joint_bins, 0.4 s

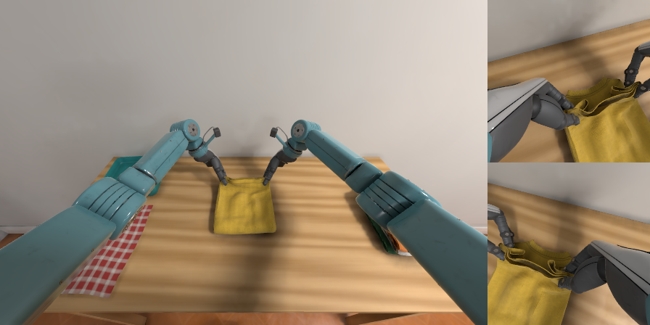R joints 75 12 -55 44 75 -83 43, 588 -78 50, -60 50 -62, 72 0 -69, 0, tips 15 36 125, 21 49 125, 5 50 127. L joints 71 6 -37 41 57 -89 39, 589 70 49, -61 -50 -62, -72 1 70, 0, tips 15 -36 126, 21 -51 126, 5 -50 125. Torso joints 251. Base. Head 0 43. Camera 174 0 531, 73 0 -68, 0 -100 0

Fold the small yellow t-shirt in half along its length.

136 110 128 83 130 127 107 0 128 128 128 128 128 128 128 128 128 141 116 129 83 129 135 111 0 128 128 128 128 128 128 128 128 128 128 128 128 128 128 128
